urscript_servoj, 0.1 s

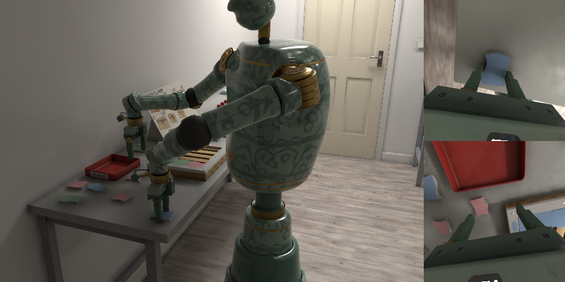R joints 26 51 -25 99 97 -122 104, 417 -391 106, 0 -1 -100, -64 -77 1, 91. L joints 78 5 -117 81 98 -72 67, 396 -1 20, 0 0 -100, -58 -81 0, 49. Torso joints 439. Base. Camera 608 1215 708, -29 -90 -33, -95 31 -1
servoj([0.4479, 0.8977, -0.4325, 1.7345, 1.6874, -2.1207, 1.8173]) # right
rq_move(43) # right
servoj([1.3621, 0.0833, -2.0395, 1.4159, 1.7060, -1.2492, 1.1725]) # left
rq_move(142) # left
set_torso([0.439])
set_base([0.000, 0.000, 0.0000])

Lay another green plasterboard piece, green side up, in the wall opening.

servoj([0.4451, 0.9022, -0.4290, 1.7337, 1.6887, -2.1179, 1.8162]) # right
servoj([1.3665, 0.0832, -2.0384, 1.4214, 1.7098, -1.2531, 1.1773]) # left
rq_move(165) # left
set_base([0.000, 0.000, -0.0001])
